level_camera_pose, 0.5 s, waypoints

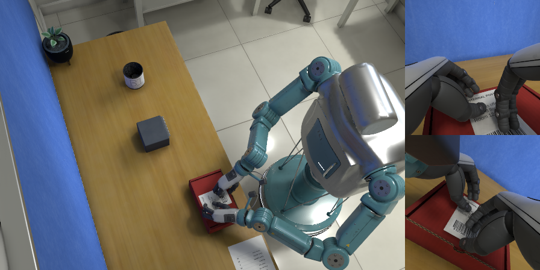R 183 1507 455, 2 98 -18, -94 -5 -33, 21, tips 15 29 125, 21 64 125, 4 65 126. L 121 1507 404, -42 72 55, 89 22 39, 22, tips 16 -29 124, 21 -65 125, 4 -66 126. Base. Camera 1600, 5 90 42, 100 -6 0
R546877364502598482406495467021t500500500i500500500m500500500 L530877351458572555589522539022t500500500i500500500m500500500 B500500500

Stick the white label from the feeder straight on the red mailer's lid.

R548876365501598482406495467021t500499500m500499500 L530878351459573555590522539029t495506501m499498500
